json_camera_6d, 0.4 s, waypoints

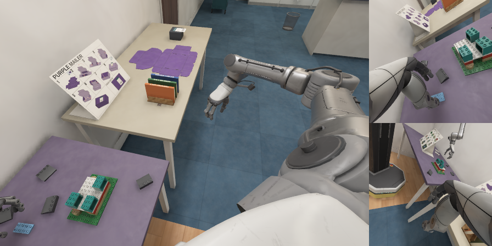R 157 -47 856, -1 66 75, -84 40 -36, 57, tips 13 14 134, 25 87 136, 7 88 135, -11 43 71. L -573 323 576, 0 70 71, 10 71 -70, 58, tips 13 -14 134, 26 -88 135, 7 -88 135, -11 -44 71. Base. Camera 777, 0 -66 -75
{"right": {"position": [0.157, -0.047, 0.856], "rotation": [0.539, 0.635, -0.553, -0.842, 0.402, -0.359], "gripper": 0.057, "thumb": [0.013, 0.014, 0.134], "index": [0.025, 0.087, 0.136], "middle": [0.007, 0.088, 0.135], "ring": [-0.011, 0.043, 0.071]}, "left": {"position": [-0.573, 0.323, 0.576], "rotation": [0.995, -0.074, 0.070, 0.102, 0.707, -0.700], "gripper": 0.058, "thumb": [0.013, -0.014, 0.134], "index": [0.026, -0.088, 0.135], "middle": [0.007, -0.088, 0.135], "ring": [-0.011, -0.044, 0.071]}, "base": [0.000, 0.000, 0.000]}

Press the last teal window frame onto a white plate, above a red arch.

{"right": {"position": [0.157, -0.047, 0.856], "rotation": [0.539, 0.635, -0.553, -0.842, 0.403, -0.358], "gripper": 0.057, "thumb": [0.013, 0.014, 0.134], "index": [0.025, 0.087, 0.136], "middle": [0.006, 0.088, 0.135], "ring": [-0.011, 0.043, 0.071]}, "left": {"position": [-0.607, 0.401, 0.521], "rotation": [0.999, 0.043, -0.032, -0.053, 0.712, -0.700], "gripper": 0.058, "thumb": [0.013, -0.014, 0.134], "index": [0.026, -0.088, 0.135], "middle": [0.007, -0.088, 0.135], "ring": [-0.011, -0.043, 0.071]}, "base": [0.000, 0.000, 0.000]}
